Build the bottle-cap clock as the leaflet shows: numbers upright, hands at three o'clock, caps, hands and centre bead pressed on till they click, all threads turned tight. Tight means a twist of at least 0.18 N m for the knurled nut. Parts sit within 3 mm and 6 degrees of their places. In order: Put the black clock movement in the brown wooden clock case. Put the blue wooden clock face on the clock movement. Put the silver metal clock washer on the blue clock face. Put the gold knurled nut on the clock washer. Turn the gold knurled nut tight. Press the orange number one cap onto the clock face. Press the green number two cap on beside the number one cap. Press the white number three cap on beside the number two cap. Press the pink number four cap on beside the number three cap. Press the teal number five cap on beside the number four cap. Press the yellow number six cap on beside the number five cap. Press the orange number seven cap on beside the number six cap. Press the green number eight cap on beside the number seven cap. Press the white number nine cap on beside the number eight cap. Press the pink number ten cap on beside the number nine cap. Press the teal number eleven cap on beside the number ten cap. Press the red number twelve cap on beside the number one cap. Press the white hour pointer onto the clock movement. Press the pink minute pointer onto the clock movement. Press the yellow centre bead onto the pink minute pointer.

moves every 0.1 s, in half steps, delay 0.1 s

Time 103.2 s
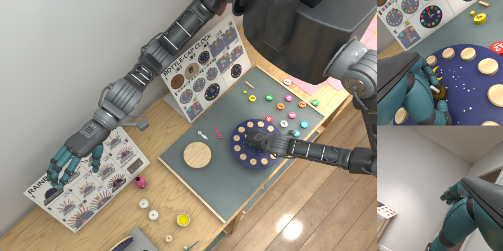C566 R422698304460567437457426448096t515488623i521606624m504606625r487607622e457741418 L548852379501600500584499446018t517476607i517430608m506456574r490460566e645766339

L504500502498410500500e560506643
L500498502498406502500
L500498502496404502500e527494725
L506502506496406498500e500482712
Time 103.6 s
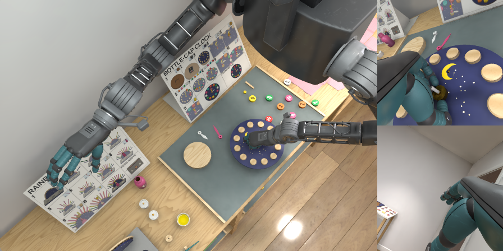C566 R422698304460567437457426448096t515488623i521606624m504606625r487607622e457741418 L549851379500600500600500500018t517476607i517430608m506456574r490460566e654767362

L506502502496422498500e479478663
L502498500496444500500
L500498500498472500500
hold
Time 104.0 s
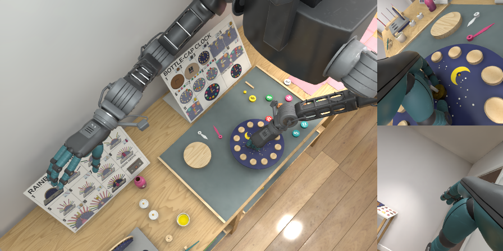C566 R422698304460567437457426448096t515488623i521606624m504606625r487607622e457741418 L551852380501600500583499555018t517476607i517430608m506456574r490460566e652763399

hold
hold
hold
L498500500498502500500t500498500i500503500
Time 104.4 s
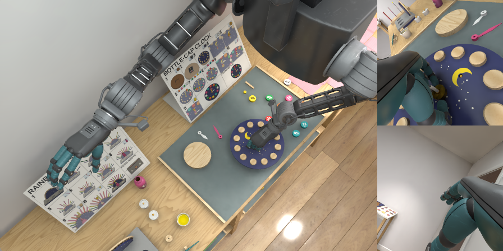C566 R422698304460567437457426448096t515488623i521606624m504606625r487607622e457741418 L550852380501600500583500556018t517476607i517430608m506456574r490460566e652763399

L498500498498504500500t501495500i501505500
L498500500500510500500i501505500
L500500498500516500500t500497500i500505500
L500500498500530500500t500498500i500500499
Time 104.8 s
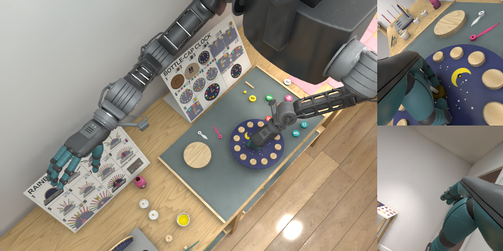C566 R422698304460567437457426448096t515488623i521606624m504606625r487607622e457741418 L550852380501600499586500552011t518472607i518434608m506456574r490460566e653764396

L498500500500548500500t500495497i501507496m500500499r500500499
L496500500500570500500t501487494i503515492m500500497r500500497
L494500500502590500500t501481489i504521488
L498500498502596500500t502480490i504519489m500500497r500500497e473504301
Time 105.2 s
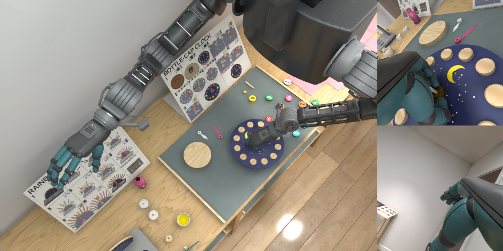C566 R422698304460567437457426448096t515488623i521606624m504606625r487607622e457741418 L549852380500600498599500514011t518472606i518436607m507456572r490460564e654767365

L498500498502596500500t503477488i504521488m500500497r500500497e457496344
L496500502502592500500m500500497e447496381
L496500500502592500500m500500497r500500497e432494390
L496500502502592500500m500500497
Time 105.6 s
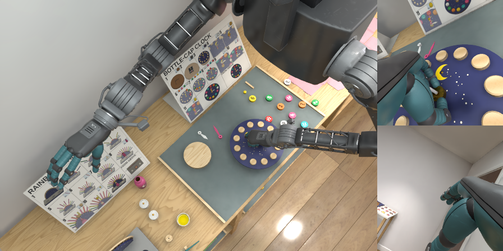C566 R422698304460567437457426448096t515488623i521606624m504606625r487607622e457741418 L548852380500600498586499449011t518472607i518436608m506456569r490460560e644766338

L496500502502598500500m500500497r500499497
L496500504502604498500e398500430
L496500504502608498500m500500497r500499498
L496500504502608500500
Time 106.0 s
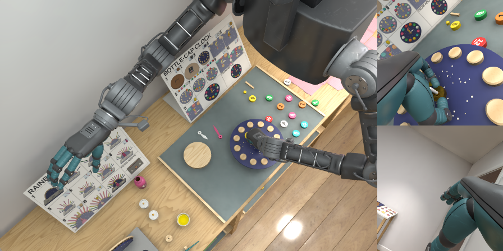C566 R422698304460567437457426448096t515488623i521606624m504606625r487607622e457741418 L548851380499600498541498409011t519472607i518436608m506456566r490459557e629765324

L498500504502608500500
L498500506500602498500m500499498r500499499
L496500504500582498500
L496500504500558498500
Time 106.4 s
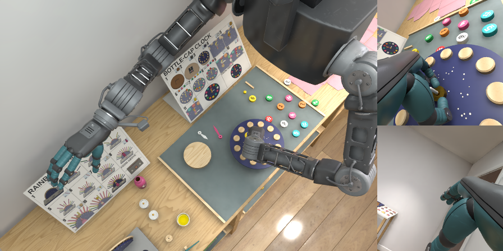C566 R422698304460567437457426448096t515488623i521606624m504606625r487607622e457741418 L548851381499600499460498408011t519472607i518436608m506455563r490458556e604767321

L498500504500530498500
hold
hold
L496500504500504500500
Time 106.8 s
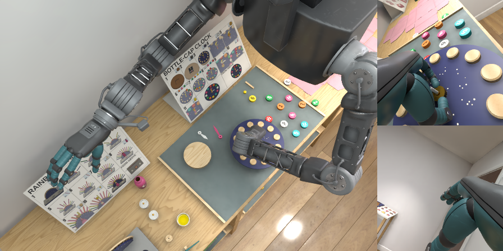C566 R422698304460567437457426448096t515488623i521606624m504606625r487607622e457741418 L548851381499600499444499417011t520472607i518436608m506455562r490457556e600768321

L498504504500518500500
L498506504502532500500
L498506504500538500500t499478487
L498508504500538500500
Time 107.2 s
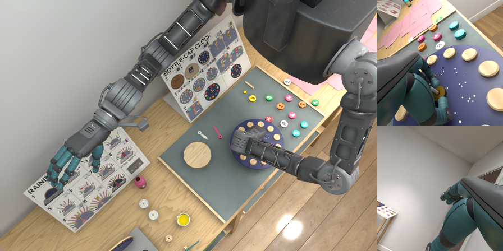C566 R422698304460567437457426448096t515488623i521606624m504606625r487607622e457741418 L548851381499600499432499427011t520472607i518436608m506455562r490457556e596768322

L498506504500538500500
L498506504500538500500
L498504504498538500500
L498506504498538500500
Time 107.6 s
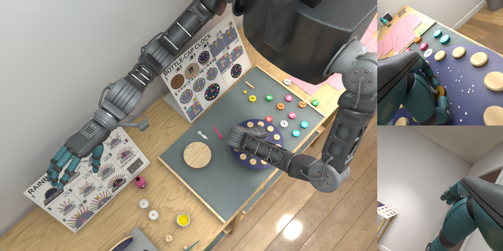C566 R422698304460567437457426448096t515488623i521606624m504606625r487607622e457741418 L548852381500600500415500447010t520471606i518437607m506455562r490457556e589768324

L498506504500540500500
L498506504500540500500
L498506504498538502500
L498506504498538502500
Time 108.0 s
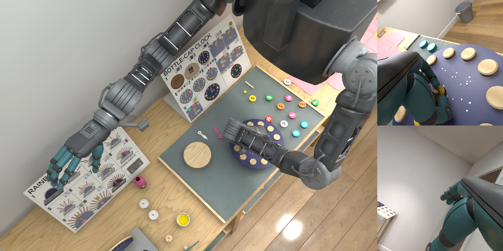C566 R422698304460567437457426448096t515488623i521606624m504606625r487607622e457741418 L548852381500600500404500472009t521470606i518436607m506455562r490457556e583767326

L498506502498540502500
L498506502498536502500t496480489
hold
L498506502500508502500
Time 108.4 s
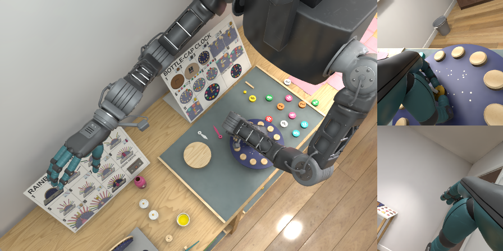C566 R422698304460567437457426448096t515488623i521606624m504606625r487607622e457741418 L549852381500600500400500497009t522470606i518436607m506455562r490457556e578767327

hold
L498506502498502502500
hold
hold
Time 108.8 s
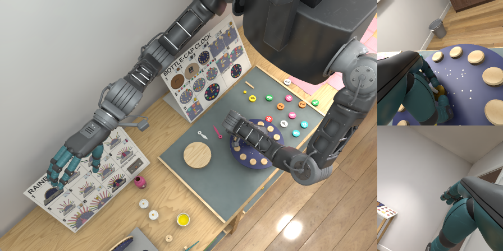C566 R422698304460567437457426448096t515488623i521606624m504606625r487607622e457741418 L549852381500600500400500498009t522470606i518436607m506455562r490457556e578767328

L498506502500504502500
L498508502500514502500
L498506502498524502500
L498506504498530502500t496480489i504521488
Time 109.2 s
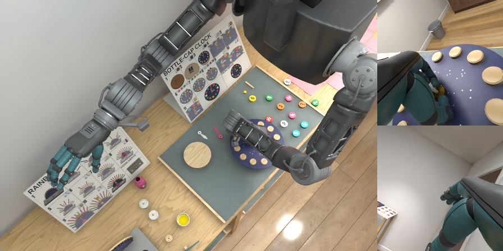C566 R422698304460567437457426448096t515488623i521606624m504606625r487607622e457741418 L549852381500600500400500504007t520469605i518438606m506455562r490457556e577766328

L498506504500532502500
L500506504500532502500
L500506504500528502500
L500506504500518500500
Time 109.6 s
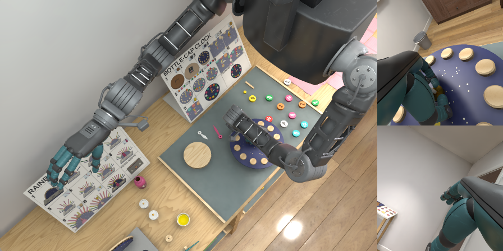C566 R422698304460567437457426448096t515488623i521606624m504606625r487607622e457741418 L548852381500600499402500522007t521468606i518438607m506455562r490457556e574766329

L500500502500496500500
hold
hold
hold
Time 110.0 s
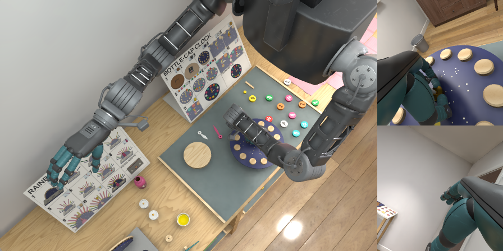C566 R422698304460567437457426448096t515488623i521606624m504606625r487607622e457741418 L548852381500600499403500523007t520468606i519438607m506455562r490457556e574766329

hold
Lt498487494i502514493
Lt499497499i500504499
Lt500502500i500499500
Lt499504500i500497500
Lt499506500i500494499m500500501r500500501
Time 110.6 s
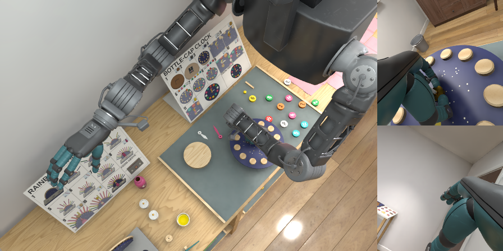C566 R422698304460567437457426448096t515488623i521606624m504606625r487607622e457741418 L548852381500600499403500523009t522470606i518437608m506455562r490457556e574766329

Lt496509500i498491500m500501505r500501505
L500500500t495509501i498491500m500503508r500502507
Lt495507500i499496500m500501509r500502507
Lt497503500i499498500m500500506r500501505
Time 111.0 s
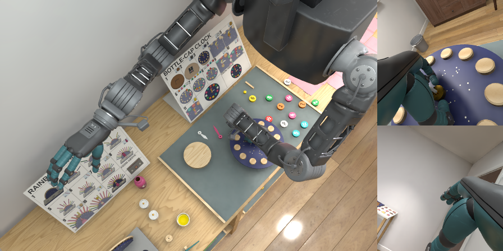C566 R422698304460567437457426448096t515488623i521606624m504606625r487607622e457741418 L548852382500600499403500524022t517480607i517427607m506457569r490459561e573766329

Lt499500500m500499504r500500504
L500494500t501494499i500504499m500499501r500500501
L500478500t502488497i502510497m500500497r500500497
L500466500t502484496i502514495r500500497
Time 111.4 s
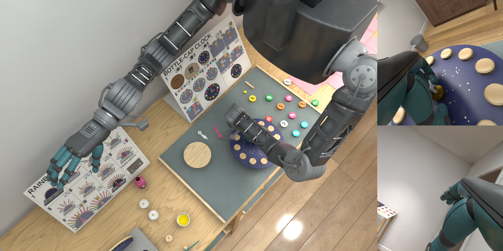C566 R422698304460567437457426448096t515488623i521606624m504606625r487607622e457741418 L549851382500600499403500524020t516478606i517429607m506456573r490460565e574765329

L500462498t500503501i499497502m500501500r500500499
L500466500m500500502r500500503
L500480500
Lm500499502
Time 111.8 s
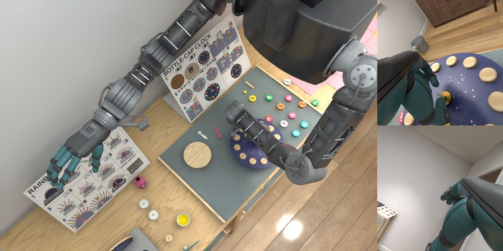C566 R422698304460567437457426448096t515488623i521606624m504606625r487607622e457741418 L549843381500600499403500524018t516477606i517429608m506457572r490460565e574764326

hold
hold
Lm500500501
Lt501503506i500495507m499500507
Lt502513515i501483516m499495526
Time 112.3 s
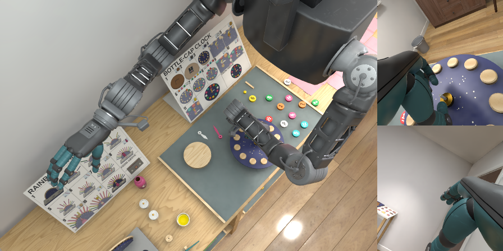C566 R422698304460567437457426448096t515488623i521606624m504606625r487607622e457741418 L549843381500600499403500524023t517479608i516427610m506456576r490460566e574764326

Lt501524516i503473515m499470544
Lt499528510i506475508m501448541
Lt499521503i504490502m504449525
Lt498510499m500470506
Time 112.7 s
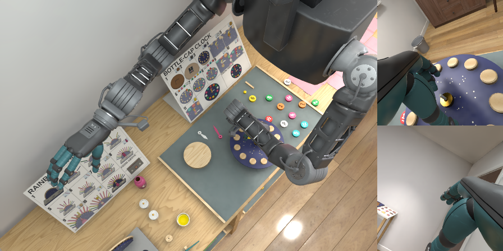C566 R422698304460567437457426448096t515488623i521606624m504606625r487607622e457741418 L549843381500600499403500524091t517509624i522396625m507410626r490460566e574764326

Li502498499m500483499
Lm499491499
L502498504500496500500t499493501i501508500m500508499
L509496516500484500500t499484501i500516501m500512500
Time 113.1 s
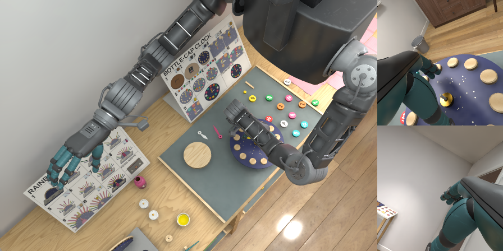C566 R422698304460567437457426448096t515488623i521606624m504606625r487607622e457741418 L549843382500600499403500523096t515510623i524397624m507397625r490460566e574764326

L520494531500468500500t500485501i500515501m500512500
L533494548502450500500t500488500i500513500m500512500
L542496562502436502500t500488500i500512500m500512500
L544498566500428502500t500488500i500506500m500512500
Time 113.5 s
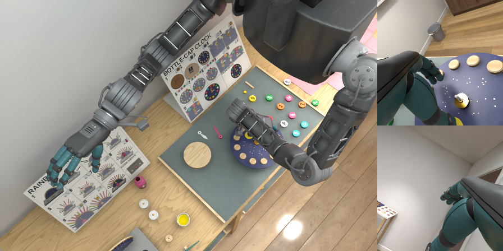C566 R422698304460567437457426448096t515488623i521606624m504606625r487607622e457741418 L555842391500600499401500490061t515492624i523417625m507415625r490460566e582768327

L544498568500426500500t500495500i500505500m500505500
L544496568502426500500t500497500i500503500m500504500
L546496568502428502500t500497500
L546498568502428502500t500501500
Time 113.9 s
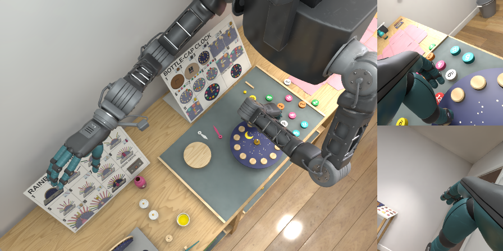C566 R422698304460567437457426448096t515488623i521606624m504606625r487607622e457741418 L564842404499600499420499441048t515485624i523422625m507422625r490460566e598772329

L546500570502426502500t500494499i500504499m500504499
L546500568500426500500t500499500i500501500m500501500
L544504568500426500500i500499500m500499500
L542516566500428502500
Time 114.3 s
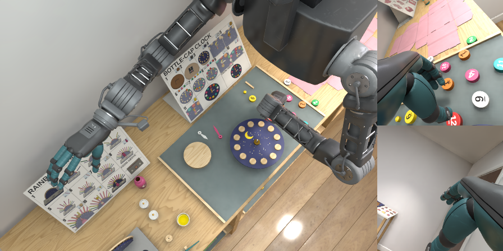C566 R422698304460567437457426448096t515488623i521606624m504606625r487607622e457741418 L574842418500600499462499408044t515483624i523424625m507424625r490460566e618774333

L539528558500438502500t500501500
L524536537500462502500
L509536516500484502500
L500522504
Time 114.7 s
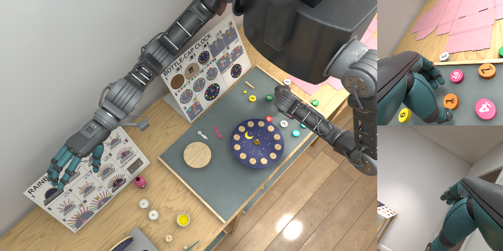C566 R422698304460567437457426448096t515488623i521606624m504606625r487607622e457741418 L579849427500600499491499400046t515484624i523423625m507422625r490460566e629774339

hold
hold
hold
L500514498t500495500i500504500m500505500
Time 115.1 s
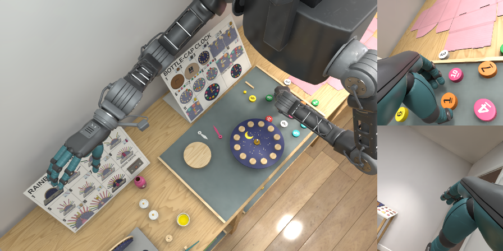C566 R422698304460567437457426448096t515488623i521606624m504606625r487607622e457741418 L579850427499600499491499400046t515484624i523423625m507422625r490460566e629774339

L500526498
L498528500t500495500i500504500m500505500
L498520500t500496500i500504500m500505500
L500512500t500496500i500504500m500505500
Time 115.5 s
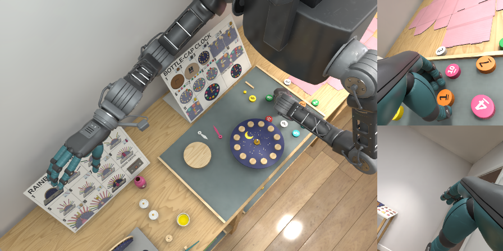C566 R422698304460567437457426448096t515488623i521606624m504606625r487607622e457741418 L579855427499600499491499400035t515478624i523427625m507429625r490460566e628775340

L502506500t500496500i500504500m500505500
Lt500496500i500504500m500505500
Lt500501500i500504500m500502500
L500500500t500501500i500504500m500499500
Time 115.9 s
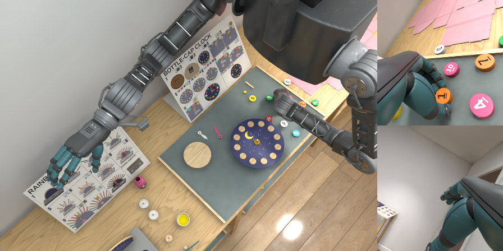C566 R422698304460567437457426448096t515488623i521606624m504606625r487607622e457741418 L579855427499600499491499400028t515476625i523432625m507433626r490460566e628775340

Li500504500
Lt501491499i500501500m500504499
Lt502480495i499506498m499510497r500500497
Lt502475493i499509497m499511496
